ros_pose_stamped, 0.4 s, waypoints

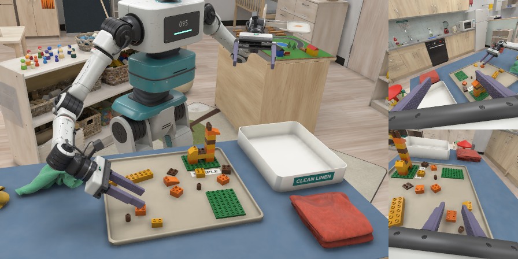R 419 -488 66, 55 59 -59, 73 -68 0, 49. L 417 97 349, 49 -80 -34, -85 -52 -1, 128. Base. Camera 1082 -1072 783, -55 69 -48, 77 64 4
right_pose: {position: {x: 0.4190, y: -0.4876, z: 0.0656}, orientation: {x: -0.817, y: -0.356, z: -0.416, w: 0.181}}
right_gripper: {position: 0.0488}
left_pose: {position: {x: 0.4169, y: 0.0967, z: 0.3494}, orientation: {x: 0.712, y: -0.404, z: 0.502, w: 0.278}}
left_gripper: {position: 0.1280}
base: {forward: 0.0000, left: 0.0000, turn_left: 0.000}

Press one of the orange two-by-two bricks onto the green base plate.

right_pose: {position: {x: 0.4197, y: -0.4855, z: 0.0293}, orientation: {x: -0.814, y: -0.363, z: -0.414, w: 0.187}}
left_pose: {position: {x: 0.4171, y: 0.0965, z: 0.3493}, orientation: {x: 0.712, y: -0.404, z: 0.502, w: 0.278}}
